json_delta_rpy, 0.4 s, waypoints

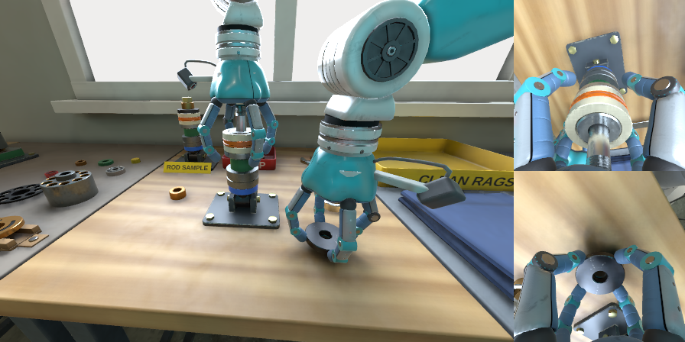R 373 -94 23, 1 0 -100, 2 100 0, 49, tips 0 -30 123, 31 0 123, 0 33 123, -31 0 123. L 460 29 117, -1 0 -100, 88 47 0, 71, tips 0 42 122, 43 0 123, 0 -43 123, -43 0 123. Base. Camera 170 1 211, 91 1 -41, 1 -100 0

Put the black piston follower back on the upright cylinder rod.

{"right": {"position": {"x": -0.4, "y": 0.6, "z": 27.4}, "grip": 0.27, "thumb": {"thumb_x": 0.0, "thumb_y": 27.2, "thumb_z": -13.1}, "index": {"index_x": -36.1, "index_y": 0.0, "index_z": -19.1}, "middle": {"middle_x": 0.0, "middle_y": -38.1, "middle_z": -20.4}, "ring": {"ring_x": 36.7, "ring_y": 0.0, "ring_z": -20.1}}, "left": {"position": {"x": -0.1, "y": 0.9, "z": 33.3}, "rotation": {"roll": -0.1, "pitch": -0.1, "yaw": -0.1}, "grip": 0.57, "thumb": {"thumb_x": 0.0, "thumb_y": -0.2, "thumb_z": 0.0}, "index": {"index_x": -0.4, "index_y": 0.0, "index_z": 0.0}, "middle": {"middle_x": 0.0, "middle_y": -0.6, "middle_z": 0.0}, "ring": {"ring_x": -0.2, "ring_y": 0.0, "ring_z": 0.0}}}
